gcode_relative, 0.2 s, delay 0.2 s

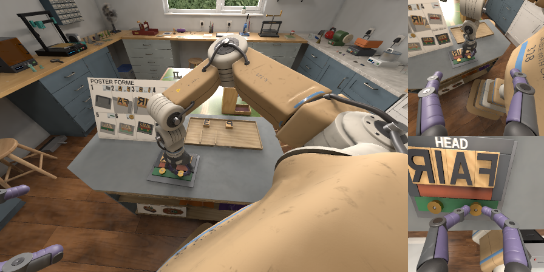R 344 -164 35, 0 1 -100, -77 -64 0, 20, tips 0 -19 146, 0 18 146. L 262 88 346, 13 -77 -63, -95 -28 16, 126, tips 0 75 146, 0 -74 147. Base. Head -42 47. Camera 80 -53 545, 51 -46 -73, -67 -74 0

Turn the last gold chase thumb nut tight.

T1 G91 G1 X-0.7 Y-0.6 Z-0.7 A0.0 B0.0 C-23.6 S5.6
